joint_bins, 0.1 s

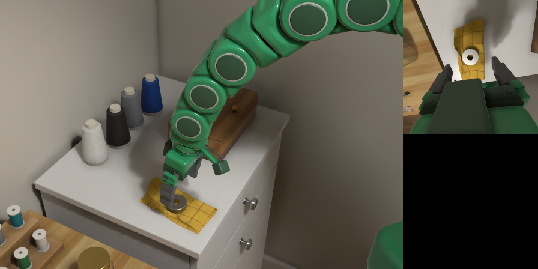R joints -57 12 -4 25 6 12 14, 380 542 70, 13 12 -99, 68 -73 0, 94. Camera -383 748 842, 74 -25 -62, -30 -95 2

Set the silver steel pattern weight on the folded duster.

126 126 130 128 123 130 130 255
